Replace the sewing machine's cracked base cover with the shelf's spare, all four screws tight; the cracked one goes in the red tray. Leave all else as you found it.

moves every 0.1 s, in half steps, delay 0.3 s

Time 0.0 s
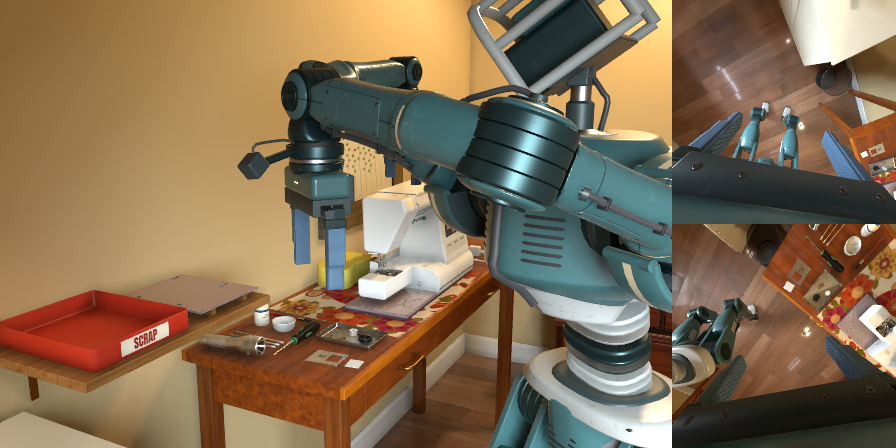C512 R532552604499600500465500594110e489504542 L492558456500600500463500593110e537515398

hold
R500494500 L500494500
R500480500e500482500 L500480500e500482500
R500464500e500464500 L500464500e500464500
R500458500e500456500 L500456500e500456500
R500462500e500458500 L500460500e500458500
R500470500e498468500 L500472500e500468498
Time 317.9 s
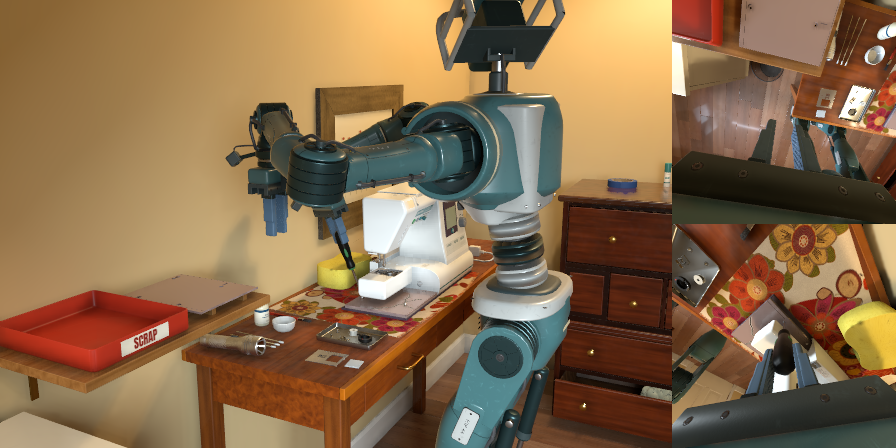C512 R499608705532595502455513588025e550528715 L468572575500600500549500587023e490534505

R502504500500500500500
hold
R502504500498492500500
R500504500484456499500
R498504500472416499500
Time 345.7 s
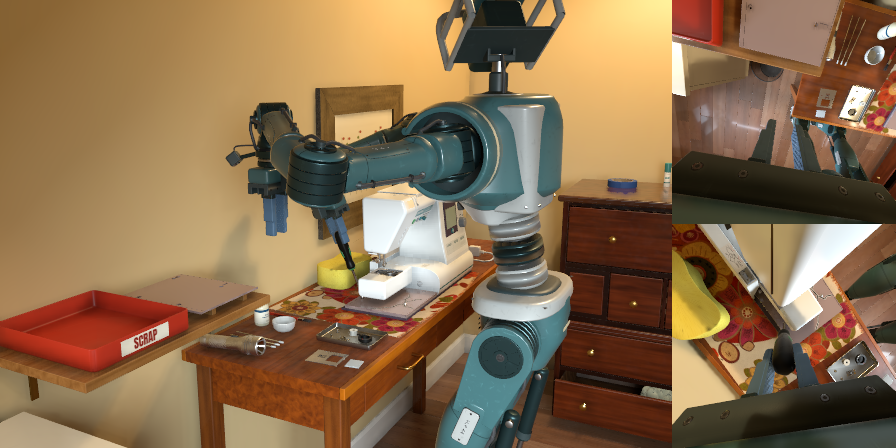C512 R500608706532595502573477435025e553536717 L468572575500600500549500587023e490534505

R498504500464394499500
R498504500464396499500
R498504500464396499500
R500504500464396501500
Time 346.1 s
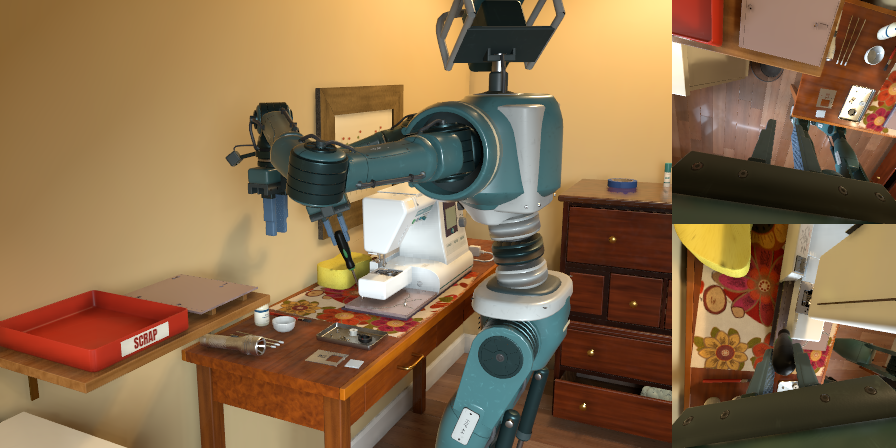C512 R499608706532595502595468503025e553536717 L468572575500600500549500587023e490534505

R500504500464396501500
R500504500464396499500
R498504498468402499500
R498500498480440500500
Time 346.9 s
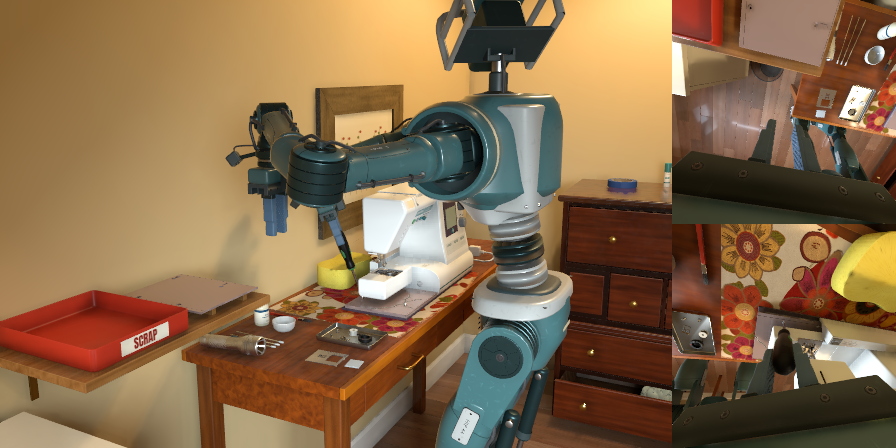C512 R499608706532595502502497600025e553538717 L468572575500600500549500587023e490534505

R500498502534604501500
R500498502534604501500
R500500500536604503500
R500500500536604503500
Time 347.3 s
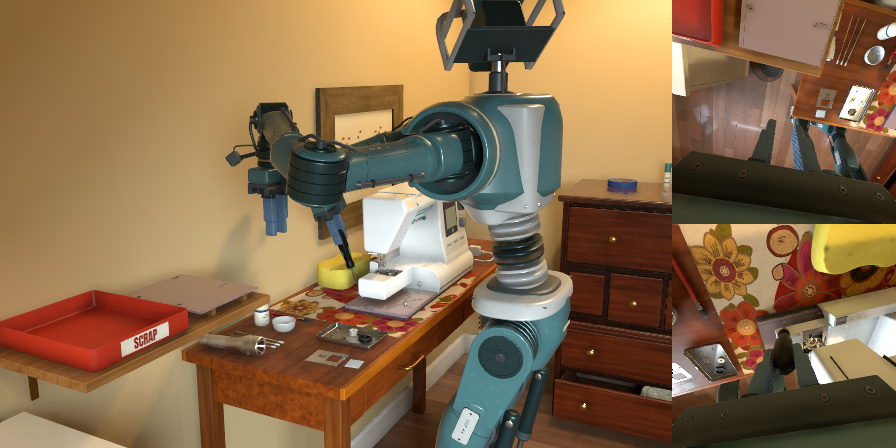C512 R499608706531595502558480579025e553536717 L468572575500600500549500587023e490533505

R502498500534604501500
R502498500534604501500
R502500500536604503500
R502500498536604503500e498490500
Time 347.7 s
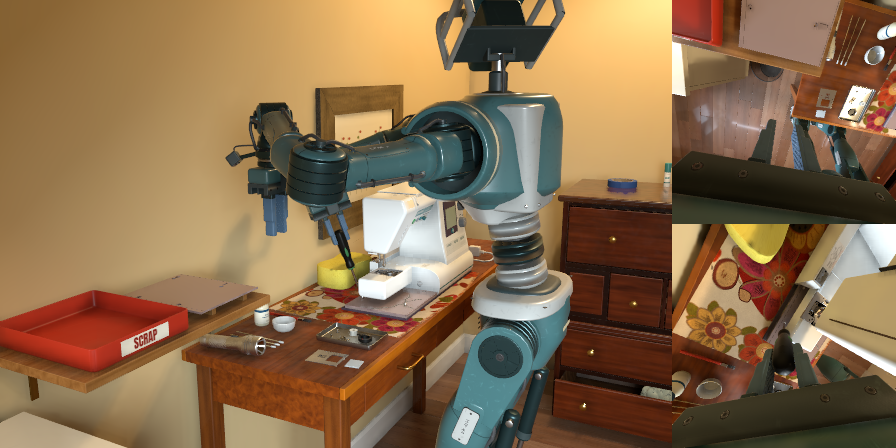C512 R499608706531595502593469518025e553536717 L468572575500600500549500587023e490533505

R500500500534604501500
R500498498534604501500
R502498498536604501500
R502500498536604503500
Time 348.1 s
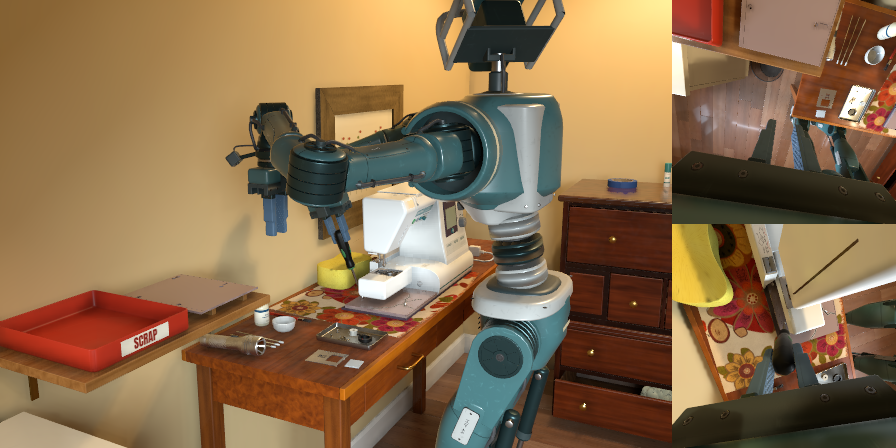C512 R500608706531595502570478432025e553534717 L468572575500600500549500587023e490534505

R500500500536604503500
R500500500536604503500
R500500498534604501500e494490497
R500498498534604501500
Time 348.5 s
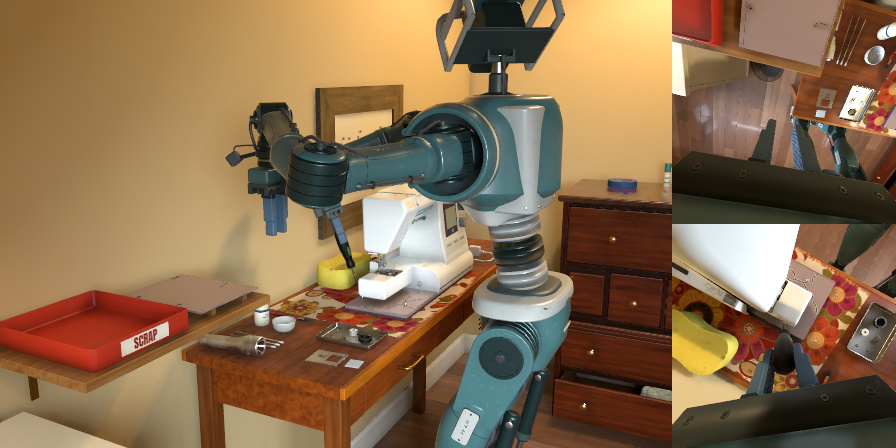C512 R500608706531595502510498401025e553533717 L468572575500600500549500587023e490534505

R500500500536604503500
R500500500536604503500
R498500500534604501500
R498500500534604501500
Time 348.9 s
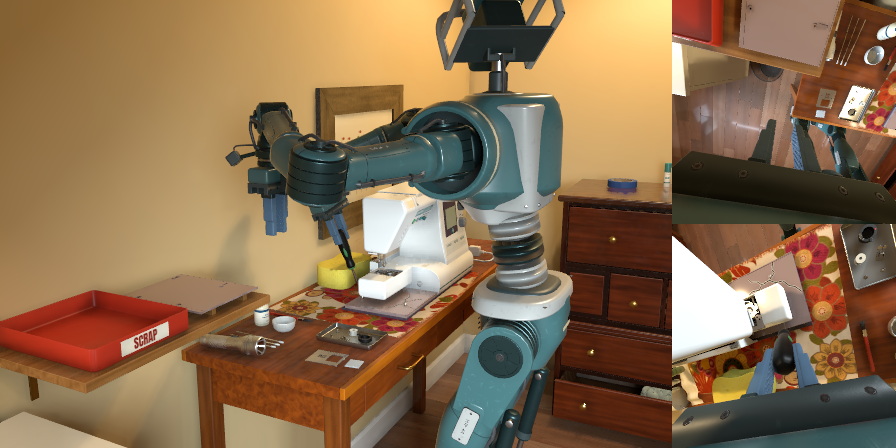C512 R500607705532595502430524433025e552531717 L468572575500600500549500587023e490533505

R500500500536604503500e493484495
R500498498536604503500
R498498498534604501500
R498500500534604501500
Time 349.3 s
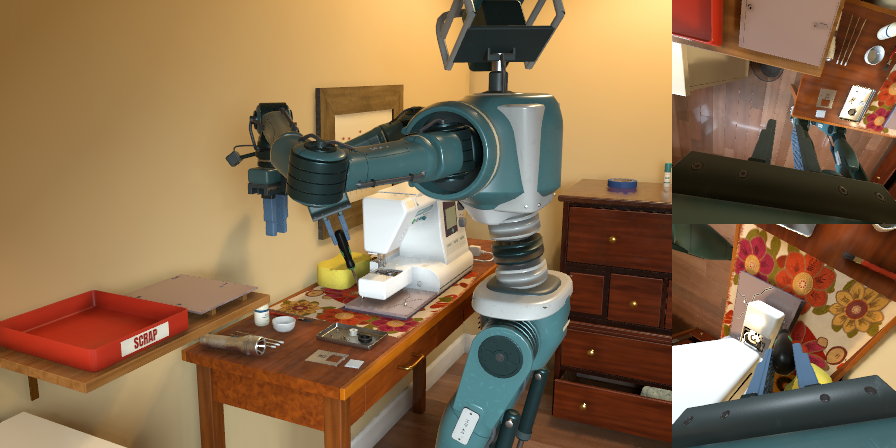C512 R499608705532595502405531509025e551529716 L468572575500600500549500587023e490533505

R500500502532598501500
R502504502520560502500
R502506500508522501500
R502506500
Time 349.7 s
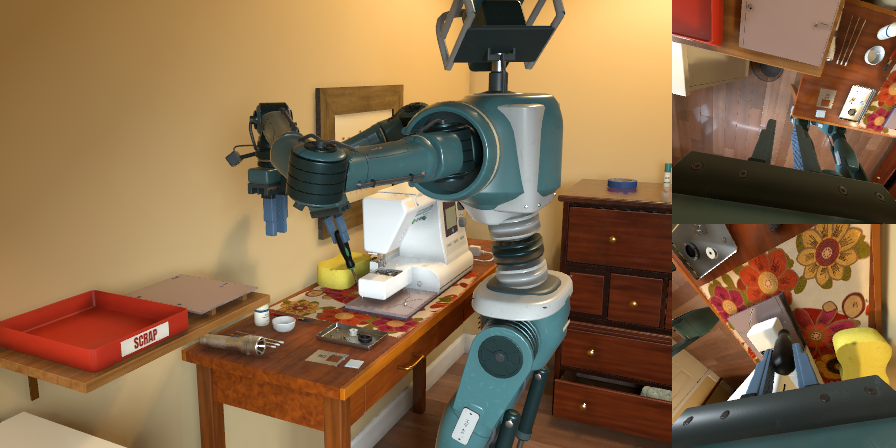C512 R499608705532595502442518579025e550527715 L468572575500600500549500587023e490533505

hold
hold
R500504500484456499500
R500504500470412499500
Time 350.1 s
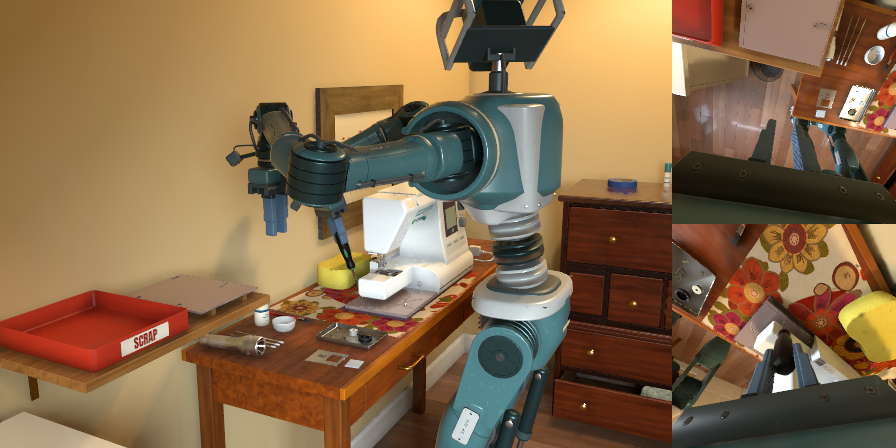C512 R499608705531595502457513589025e550527715 L468572575500600500549500587023e490533505

R500504500464396499500
R500504500464394499500
R500504500464394499500
R502504500464394499500
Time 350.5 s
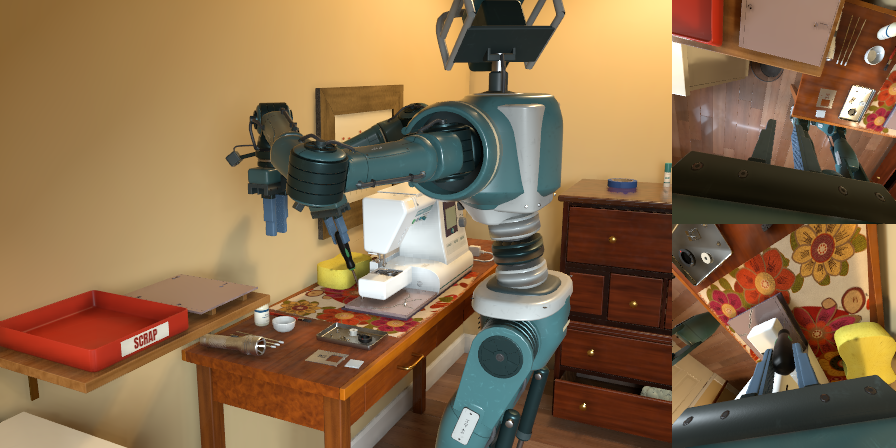C512 R499608705532595502420526554025e551529715 L468572575500600500549500587023e490533505

R502504500464394499500
R502504500464394499500
R500504500464394499500
R500504502462394499500
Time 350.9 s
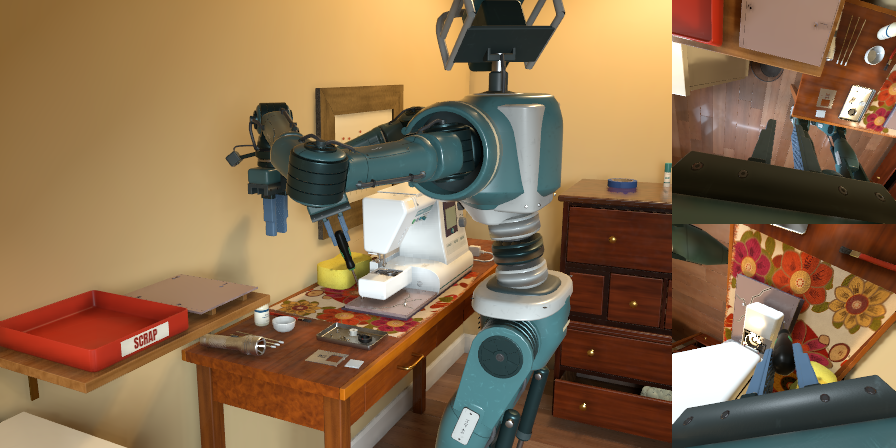C512 R500608705532595502409531474025e551531716 L468572575500600500549500587023e490533505

R500504502462394499500
R500504502464396499500e504504504
R500504500464396499500
R500504502464394499500
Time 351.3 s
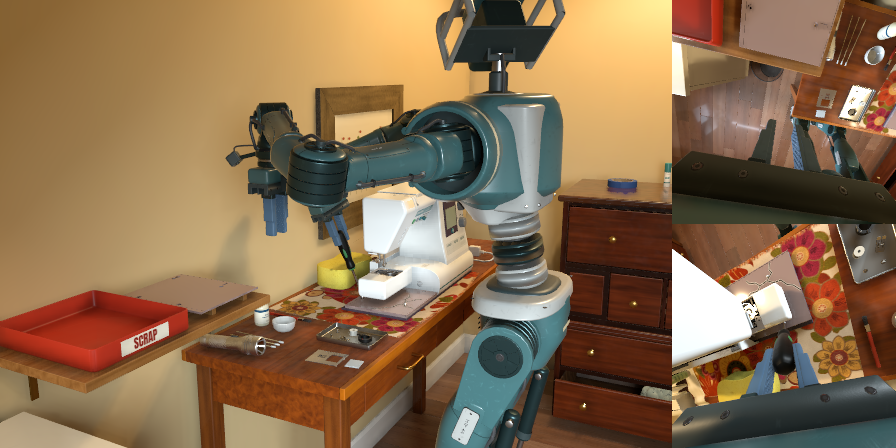C512 R500608706532595502457516411025e552533717 L468572575500600500549500587023e490533505

R500504502462394499500
R500504502462394499500
R500504500464394499500
R498504500464396499500
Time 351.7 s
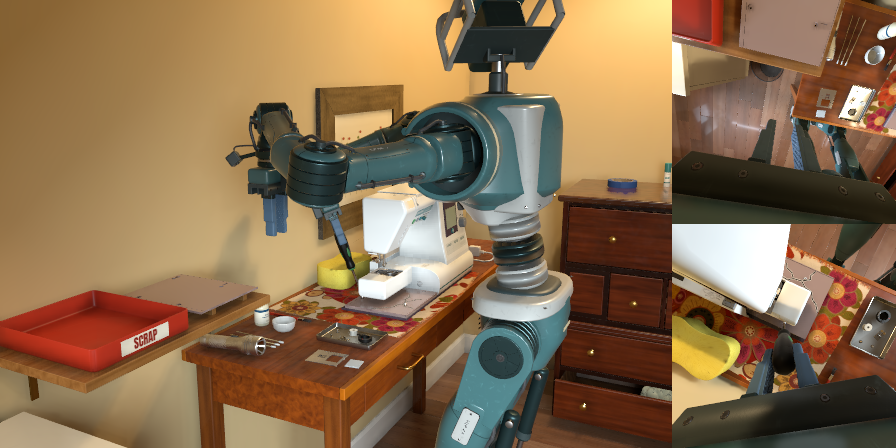C512 R500608706532595502533491406025e552534717 L468572575500600500549500587023e490534505

R498504502464396499500
R498504500464396499500e500500500
R500504500464394499500
R498504500464394499500
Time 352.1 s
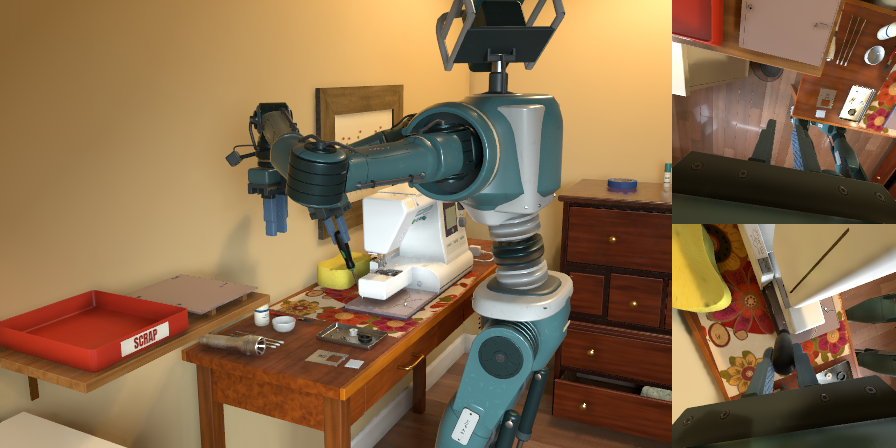C512 R499608706532595502588471462025e553536717 L468572575500600500549500587023e490534505

R498504500464396499500
R498504500464396499500
R500504500464396499500
R500504500462396499500
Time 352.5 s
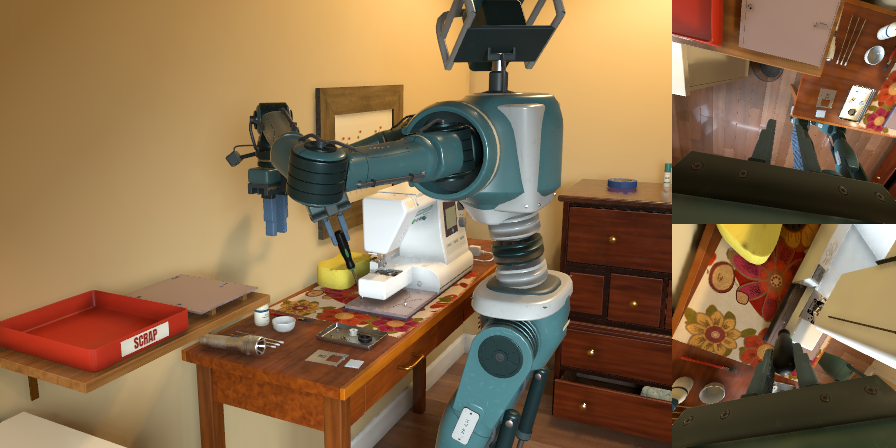C512 R499608706532595502585470542025e552536717 L468572575500600500549500587023e490533505

R500504500462396499500
R500504498466402501500
R500500498478438502500
R498496500494484501500
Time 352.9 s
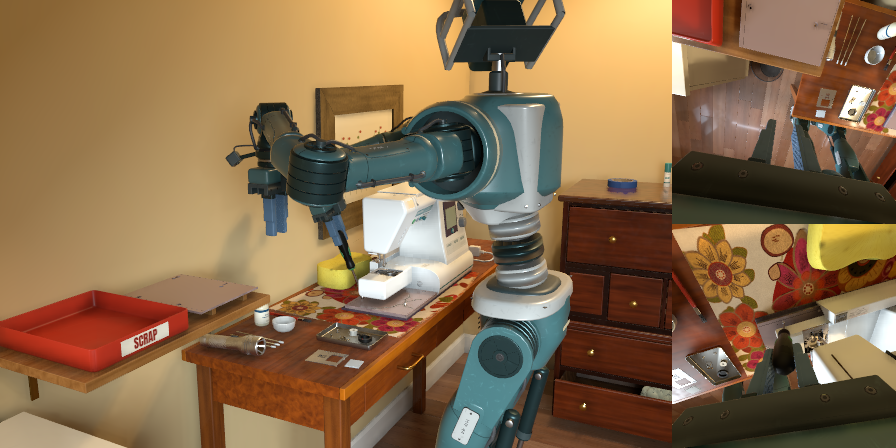C512 R499608706532595502537486592025e553537717 L468572575500600500549500587023e490533505

R498496500514540501500
R498496500528582501500
R500498502534600503500e498486500
R502498502536604503500
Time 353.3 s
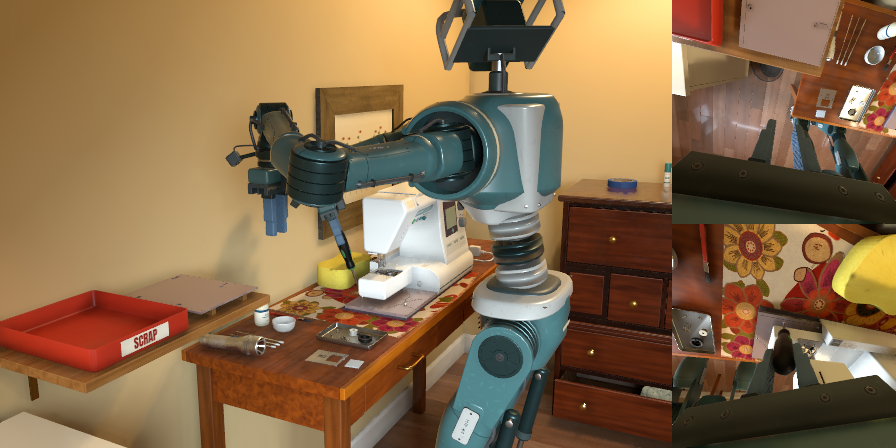C512 R499608706532595502515493599025e553538717 L468572575500600500549500587023e490533505

R502498500536604503500
R500500500534604503500
R500500502534604501500
R502500502534604501500
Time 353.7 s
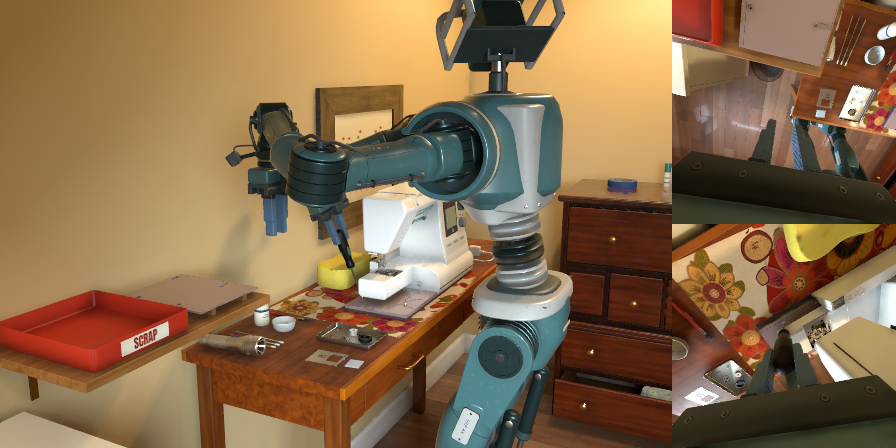C512 R499608706531595502578473557025e553536717 L468572575500600500549500587023e490534505

R502498500536604503500
R502498498536604503500
R500498498534604503500
R500500500534604503500
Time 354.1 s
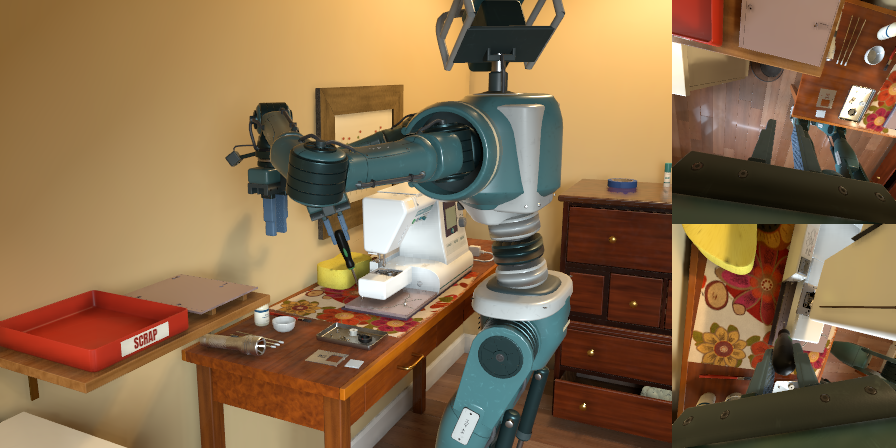C512 R499608706531595502593470478025e553535717 L468572575500600500549500587023e490534505

R502500500536604501500
R502500500536604501500e498490498
R500498498536604503500
R500498498534604503500
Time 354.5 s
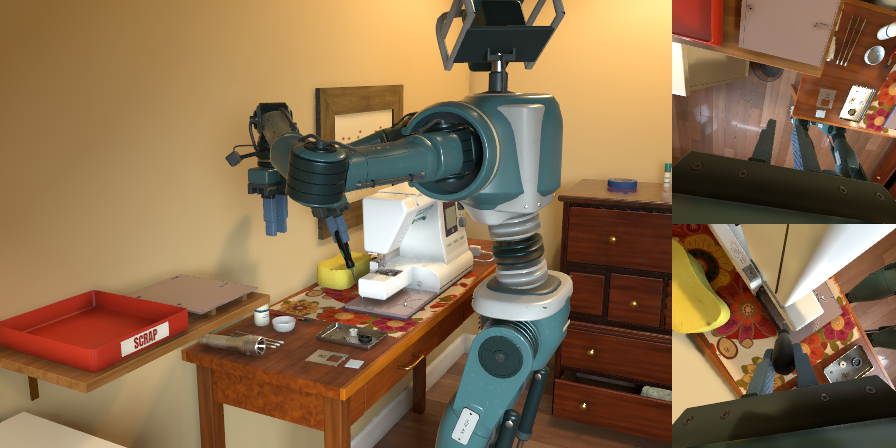C512 R500608706531595502547486413025e553534717 L468572575500600500549500587023e490534505

R500498498534604503500
R500500500534604501500
R500500498536604501500
R500500498536604501500e493490495
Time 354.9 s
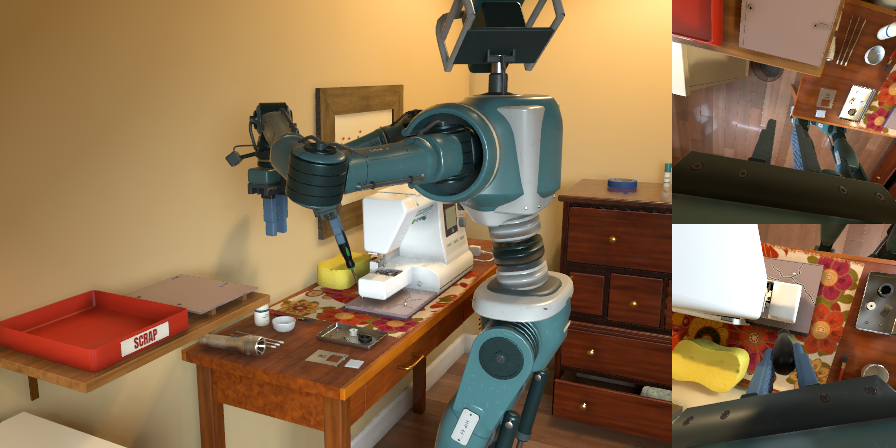C512 R500607706531595502471511405025e553533717 L468572575500600500549500587023e490534505

R500500500536604503500
R498500500534604503500
R500500500534604503500
R498498500536604501500
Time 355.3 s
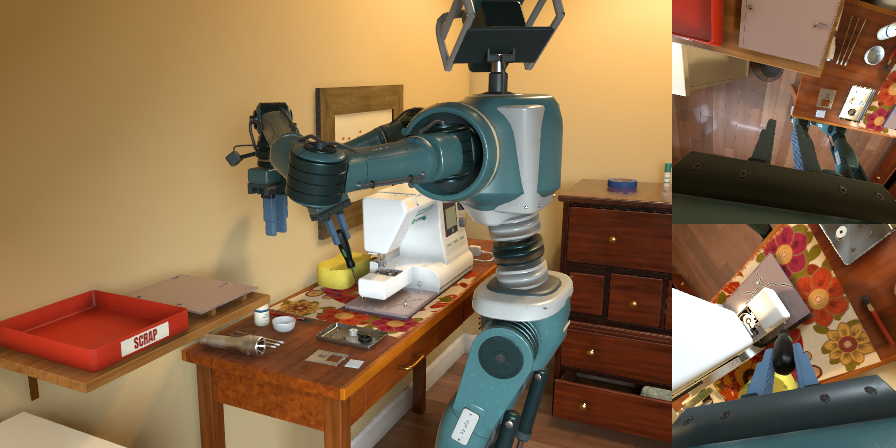C512 R500607705531595502414529459025e552531716 L468572575500600500549500587023e490533505

R500500500536604501500e493486493
R500500500534604503500
R498500500534604503500
R500500500532598501500
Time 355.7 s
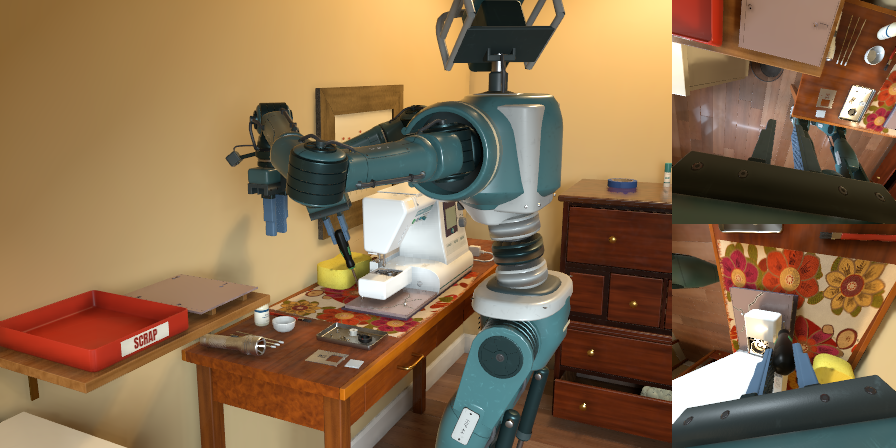C512 R500608705532595502412529539025e551529715 L468572575500600500549500587023e490534505

R502504500520560500500
R502506500508522501500
R502506500502504500500
hold
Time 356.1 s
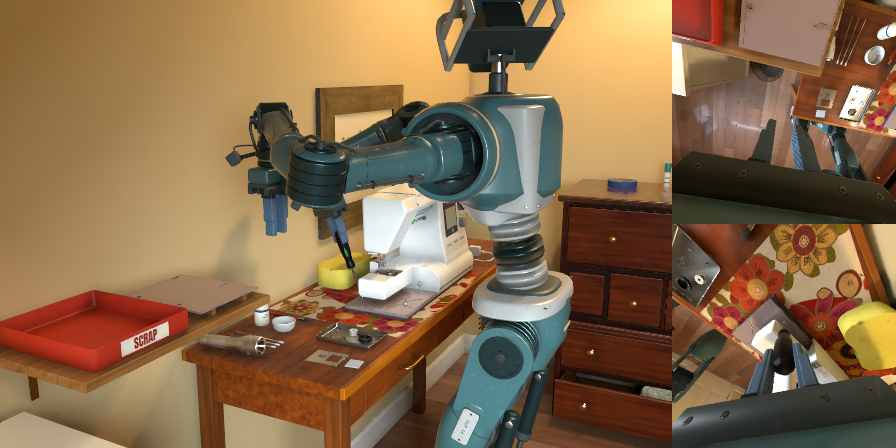C512 R499608705532595501453514587025e550527715 L468572575500600500549500587023e490534505

hold
R500504500484456499500
R500504500470412499500
R500504500464396499500
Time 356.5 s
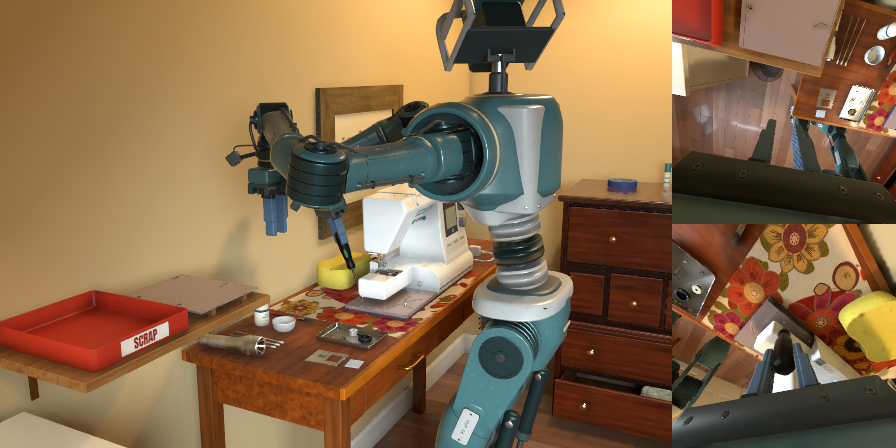C512 R500608705532595502457513589025e550527715 L468572575500600500549500587023e490534505

R500504500464396499500
R500504500464396499500
R502504500464394499500
R502504500464394499500
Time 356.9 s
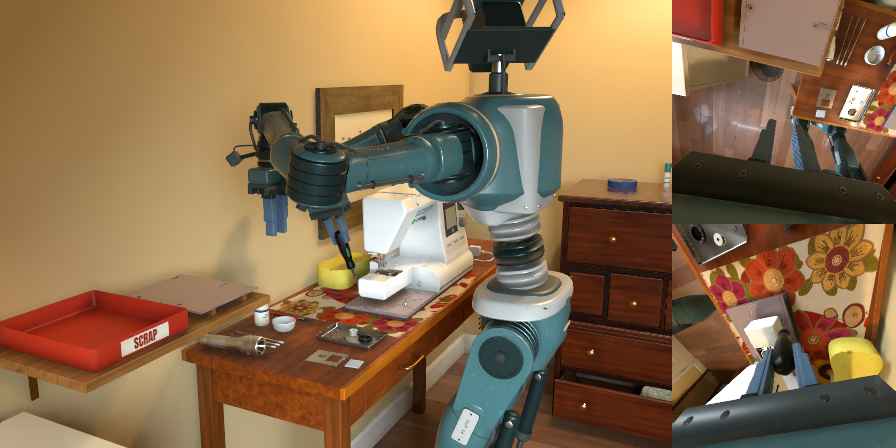C512 R499608705532595502415528545025e551529715 L468572575500600500549500587023e490534505

R502504502464396499500
R500504502464396499500e504504504
R500504502464396499500
R500504502464396499500
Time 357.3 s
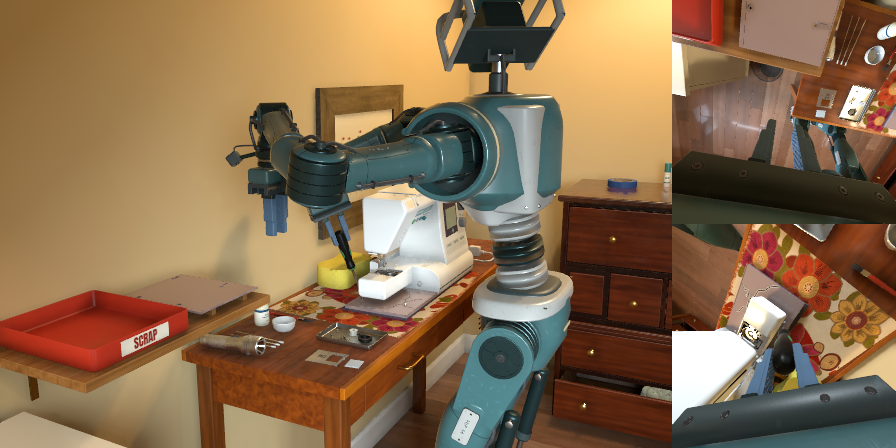C512 R500608705532595502412531464025e551531716 L468572575500600500549500587023e490534505

R500504502464396499500
R500504502464396499500
R500504502464396499500
R500504502464396499500
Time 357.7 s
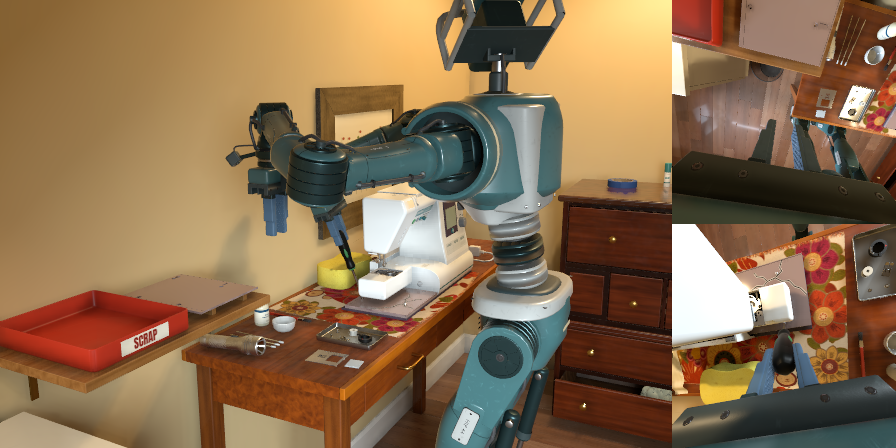C512 R500608706532595502466513407025e552533716 L468572575500600500549500587023e490534505

R500504502464396499500
R500504502464396499500
R500504502464396499500
R500504502464396499500e502500502
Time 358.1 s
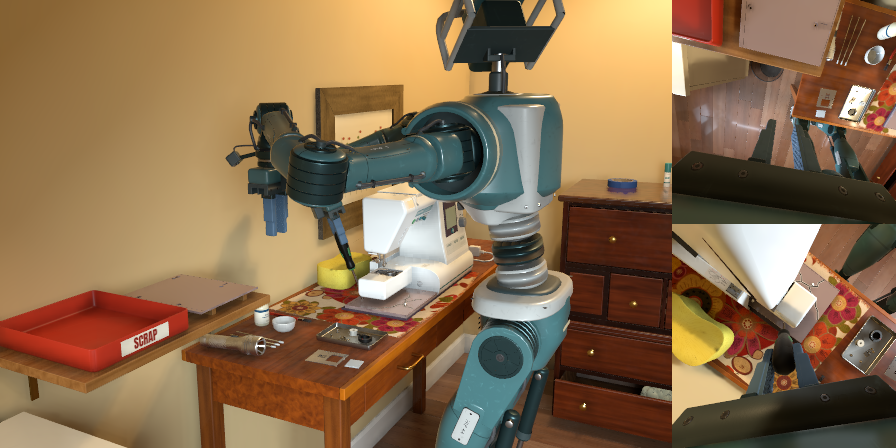C512 R500608706532595502551484415025e552535717 L468572575500600500549500587023e490534505

R498504500464396499500
R498504500464396499500
R498504500464396499500
R500504500464396499500
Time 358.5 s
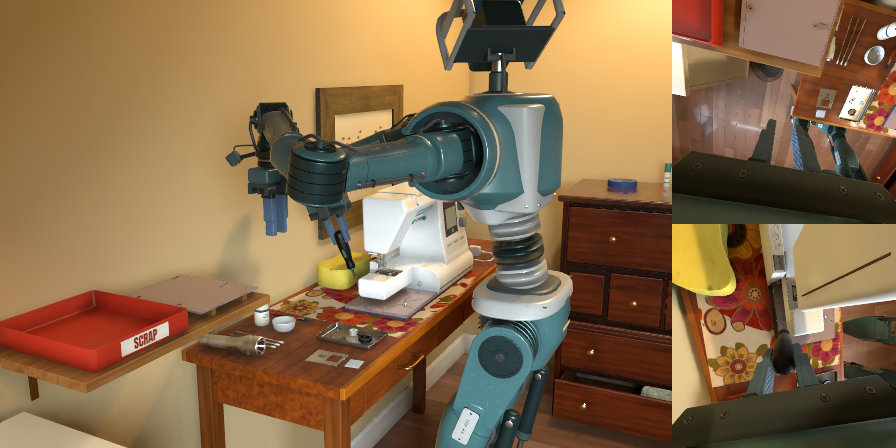C512 R500608706532595501591470472025e553535717 L468572575500600500549500587023e490533505

R500504500464396501500
R500504500464396499500
R498504500464396499500
R498504498464396499500
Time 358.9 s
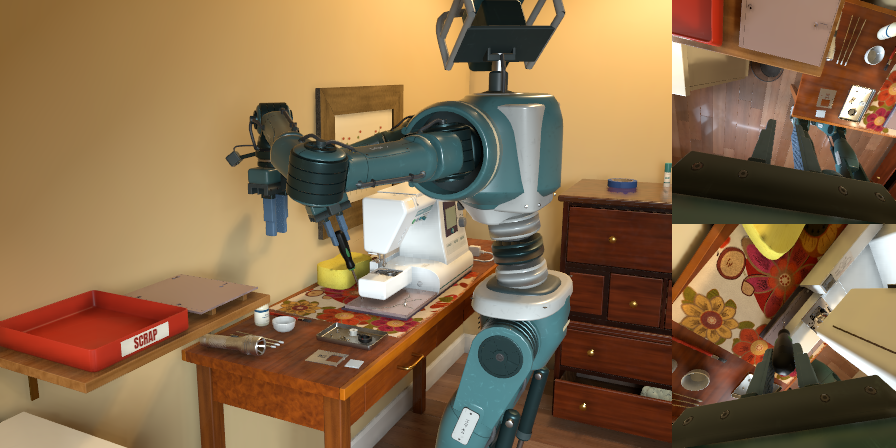C512 R499608706532595502575473560025e553537717 L468572575500600500549500587023e490533505

R500504498466404501500
R500500500480440500500
R498496500494486501500
R498496500514540501500
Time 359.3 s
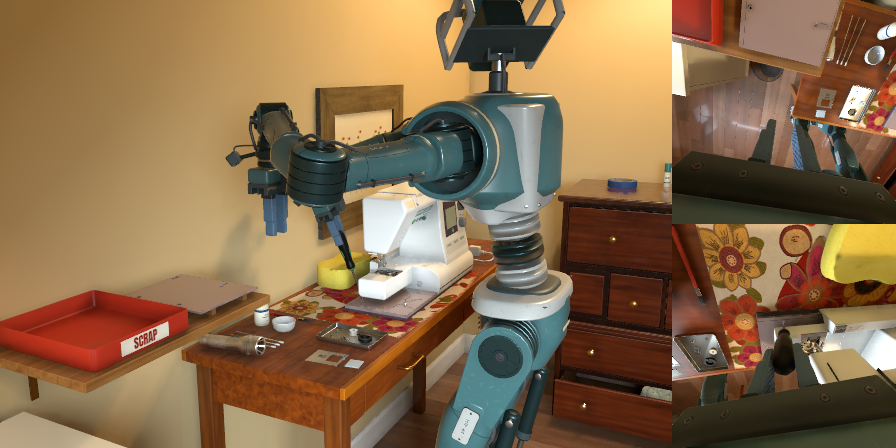C512 R499608706532595502511495599025e553538717 L468572575500600500549500587023e490533505

R500496500528582503500e500488502
R500496500534600503500
R500498502534604503500
R500500502536604501500
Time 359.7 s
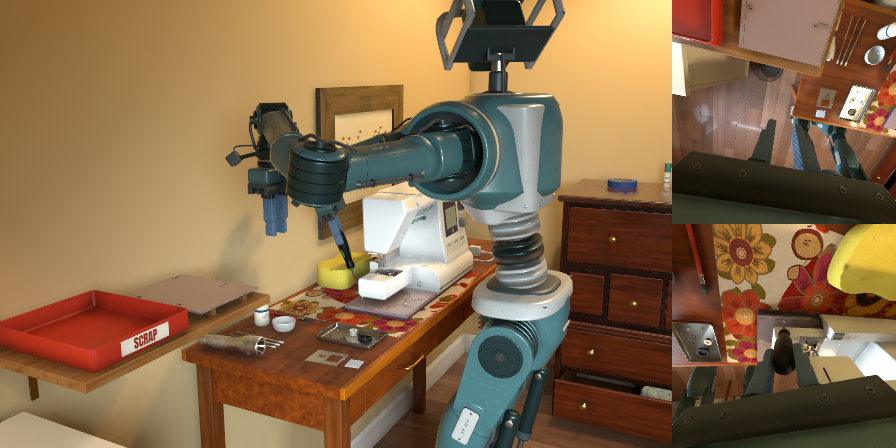C512 R499608706532595502532488594025e553537717 L468572575500600500549500587023e490534505

R502498502536604501500
R502498500536604503500
R502498500534604503500
R500500500534604503500
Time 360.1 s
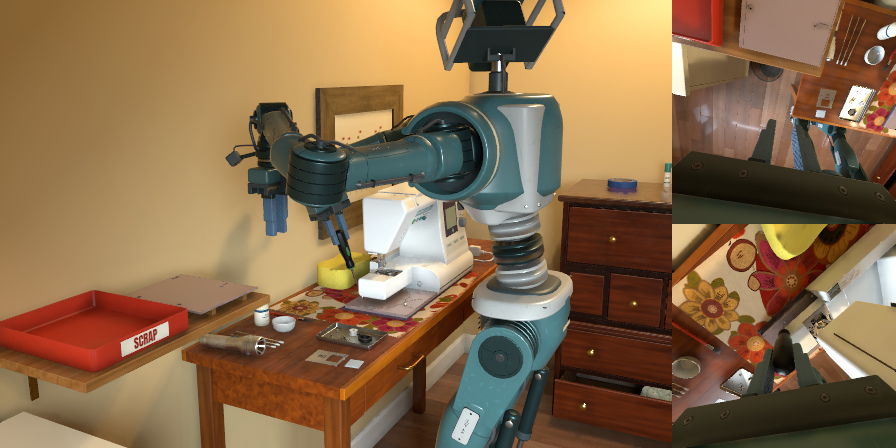C512 R499608706532595502587470538025e553536717 L468572575500600500549500587023e490534505

R500500500534604501500e498492498
R502500498534604501500
R502498498536604503500
R500498500536604503500
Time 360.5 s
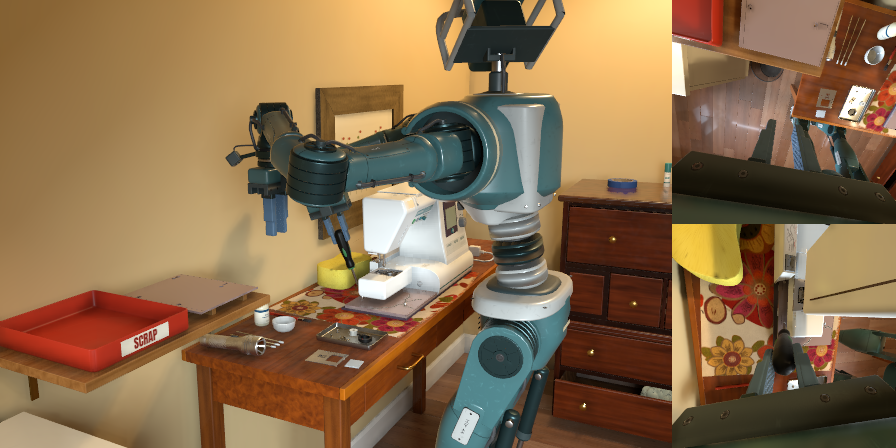C512 R499608706531595501586472458025e553535717 L468572575500600500549500587023e490533505

R500500500536604501500
R500500500534604501500e494490497
R500498498534604503500
R500498498536604503500
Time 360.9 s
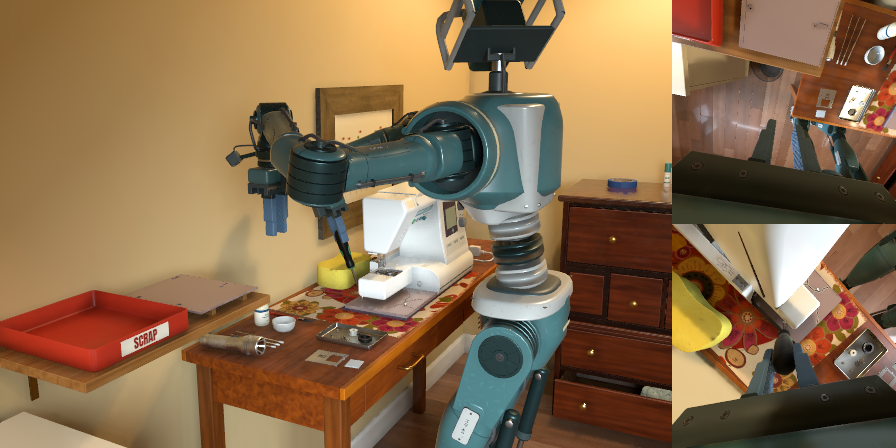C512 R500608706532595502529492405025e553534717 L468572575500600500549500587023e490533505

R502500498536604501500
R500500498534604501500
R500500500536604503500
R500500500536604503500
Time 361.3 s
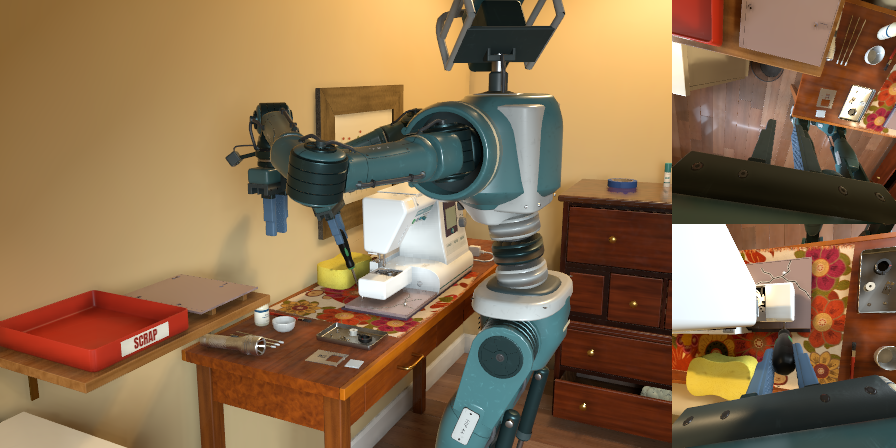C512 R500607705531595502453517413025e552532717 L468572575500600500549500587023e490534505

R500500498534604501500
R500500500534604501500e495486494
R498500500536604501500
R498498500536604503500
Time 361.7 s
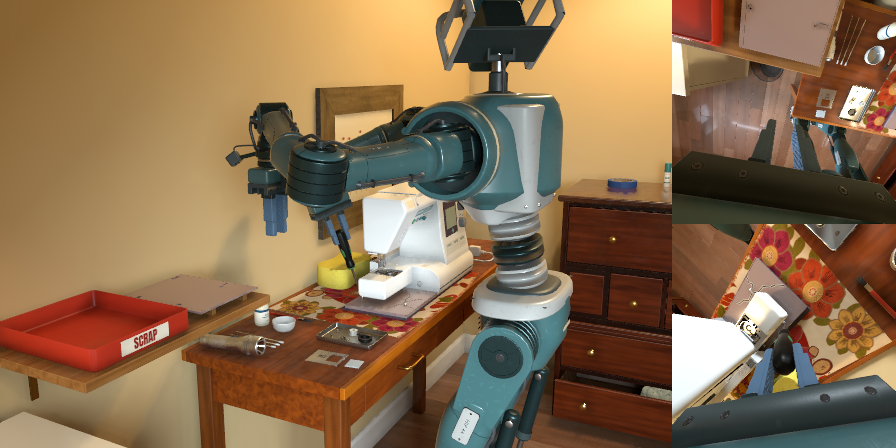C512 R500608705531595502407531478025e552531716 L468572575500600500549500587023e490534505

R500500500534604503500
R500500500534604503500
R498500500532596501500
R500504500520560500500
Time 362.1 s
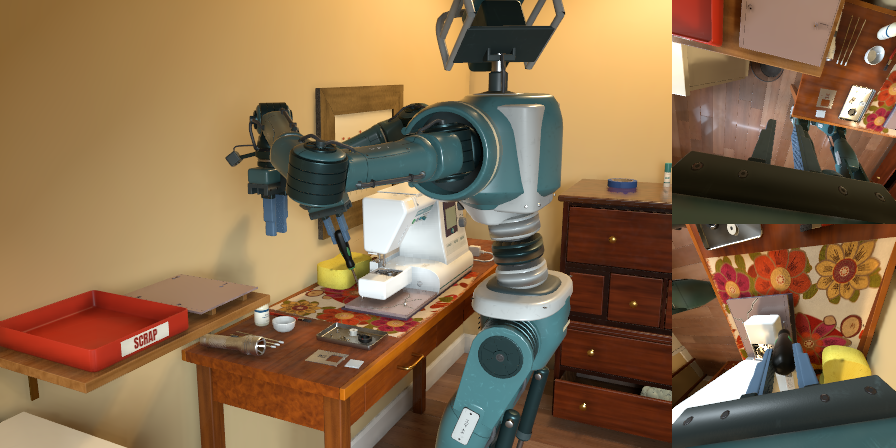C512 R499608705531595502417526548025e551529715 L468572575500600500549500587023e490534505

R502506500508522499500
hold
R502504502500500500500
hold
